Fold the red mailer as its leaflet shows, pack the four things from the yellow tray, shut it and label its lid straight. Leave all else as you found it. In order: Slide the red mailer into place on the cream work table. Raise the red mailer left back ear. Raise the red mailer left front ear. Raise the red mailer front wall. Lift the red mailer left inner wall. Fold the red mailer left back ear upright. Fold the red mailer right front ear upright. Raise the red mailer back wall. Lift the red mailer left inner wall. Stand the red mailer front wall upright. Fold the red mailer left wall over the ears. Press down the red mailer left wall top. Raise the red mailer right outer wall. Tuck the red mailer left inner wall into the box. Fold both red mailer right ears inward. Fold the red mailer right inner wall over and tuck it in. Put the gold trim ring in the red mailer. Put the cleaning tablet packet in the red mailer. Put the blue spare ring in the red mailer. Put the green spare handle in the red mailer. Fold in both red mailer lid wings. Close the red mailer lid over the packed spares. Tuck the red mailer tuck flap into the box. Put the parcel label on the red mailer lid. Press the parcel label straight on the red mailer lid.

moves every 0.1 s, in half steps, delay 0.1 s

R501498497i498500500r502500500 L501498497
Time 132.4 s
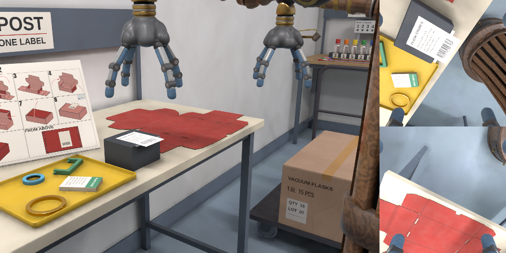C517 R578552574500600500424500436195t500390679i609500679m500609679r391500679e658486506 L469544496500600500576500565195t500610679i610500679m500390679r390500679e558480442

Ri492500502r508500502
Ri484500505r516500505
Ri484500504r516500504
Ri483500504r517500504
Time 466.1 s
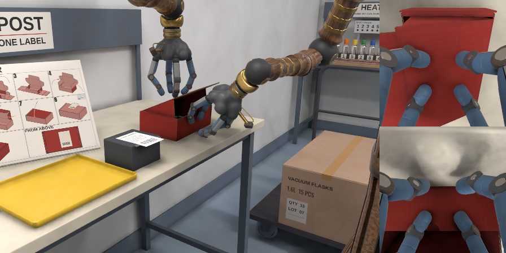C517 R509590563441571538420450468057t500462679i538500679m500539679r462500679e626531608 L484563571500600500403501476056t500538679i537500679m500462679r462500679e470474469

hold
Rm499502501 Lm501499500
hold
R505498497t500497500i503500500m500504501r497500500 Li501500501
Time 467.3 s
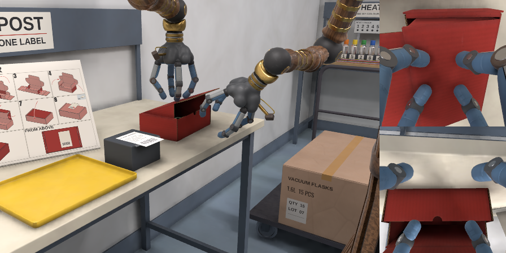C517 R525584555444576533418453467116t500432679i567500679m500567679r433500679e631529612 L486565570500600500403500476056t500538679i538500679m500462679r462500679e471476469

R519452497492502486500 L508526493
R510448501493500488500 L508528493
R505446502493500488500m500502500 L509528495m501500500
R502446504493500488500 L509528495
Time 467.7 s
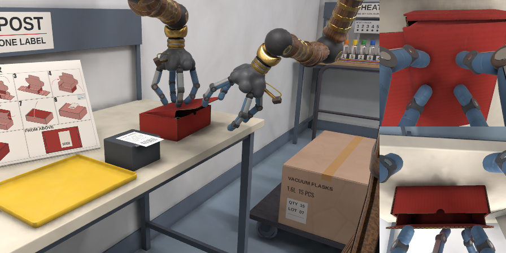C517 R530574554451583529414460470144t500418679i582500679m500582679r418500679e632529612 L487571569500600500403500476056t500538679i538500679m499462679r462500679e472479468

R497446506494500489500 L505524497
R488450511494500489500 L503516496m501499501
R476462518494502489500e478514473 L498490501
R467472523495502491500e475512475 L492466507
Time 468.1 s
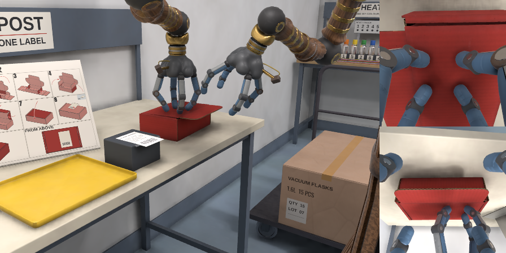C517 R529563556459588524410466472145t500418679i583500679m500582679r418500679e629531609 L488576569500600500403500476056t500538679i538500679m500463679r462500679e473482468

R461484525497500495500e473506483 L473460526i500501500
R457494526498500496500e472500490 L456470549e498474547
R454496528498500496500 L449486569e508480569
R454498529498500496500 L445502575i499500500e517490577
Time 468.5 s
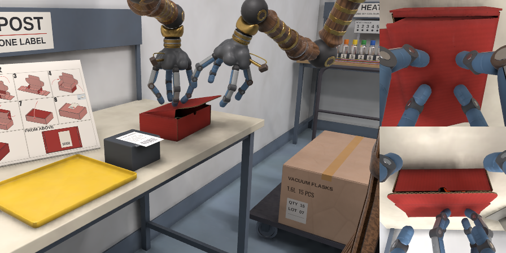C517 R521559561465591521408471473145t500418679i583500679m500582679r417500679e623533605 L482569574500600500403500476056t500538679i539500679m501462679r462500679e472477473

R456498528499500498500 L453514569e522498574
R457498526499500498500 L466518555m499501499e524502562
R460504522497500499500 L483524532e521510539
R465512519497500499500 L499526510e514514517
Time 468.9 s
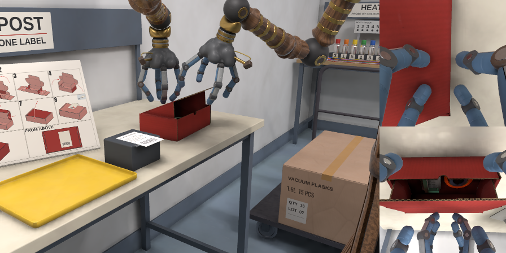C517 R510559568468593520407473474145t500418679i583500679m500582679r417500679e616531605 L472572590500600499403500476056t500538679i538500679m500462679r462500679e477476488

R476520515499500498500 L506524499e509514509
R486526508 L504522495m500498501
R493528504 L503524496i502498501
R496528505 L503524496m501497502
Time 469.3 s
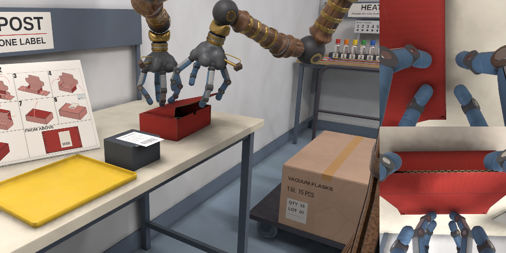C517 R505563571470594518407475474147t500416679i584499679m500582679r417500679e613530606 L472575591500600499403500476054t500538679i535502678m499465677r462500679e478477491

R497526504 L504522498i504497502m502496503
R496522502t500503500i498502500 Li505496503m503495504
R496512502t500504500i497502500 Li506495503m503493504
R499502503i497503500 Li506494504m503492504
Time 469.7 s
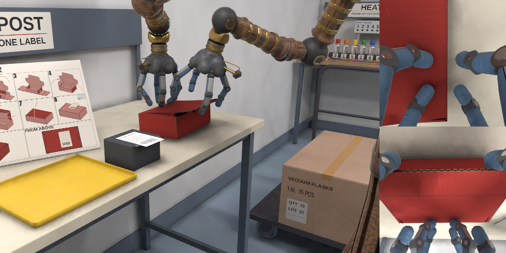C517 R505569571470594518407475474148t500415679i584498679m500582679r417500679e615531604 L471576591500600500403500476052t500538679i535503677m498466677r462500679e479478491

Rt500505500 Li507493504m503491504
Ri497504501 Li507493504m504491504
R497498504t500505501 Li508493504m504491504
Rt500506501 Lm504490504
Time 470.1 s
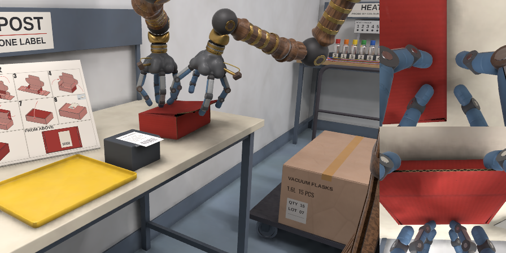C517 R505570571470594518407475474147t500415678i584499679m500582679r417500679e615531604 L471576591500600500403500476053t500538679i535502678m499465678r462500679e479478491

R497498504i496504500 Li509493503m504490504
R503498501 Li509493503m504490504
R508498498i496504500 Lm504489504
R511492496t500506500i496504500 Li509493503
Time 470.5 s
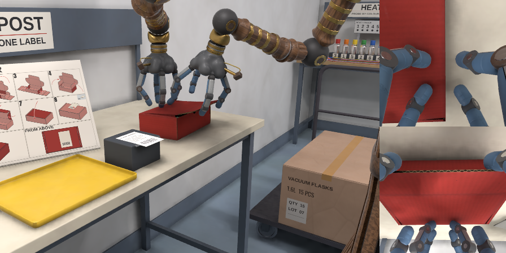C517 R505570571470593518407475474146t500417679i583500679m500582679r417500679e616532604 L471576592500600500403500476055t500538679i537500679m501464678r462500679e479478492

R511486494 Lm502490504
R507474496 L508518493
R502464499i497501500 Lm500491504
R493464504t500501500 Li507496503
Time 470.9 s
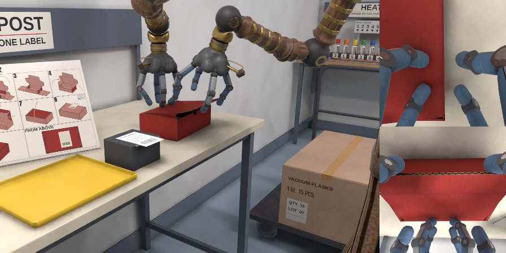C517 R507566570469593519407474474142t500421679i582502679m500582679r417500679e616532604 L471576592501600500403501476056t500538679i538499679m502462679r462500679e479478491

R488470507t500499500i498500500 Lm499491504
R482482510 Li507496503
R482492512t500499500i498501500 Lm499491504
R485496510 Li507496503m499491504
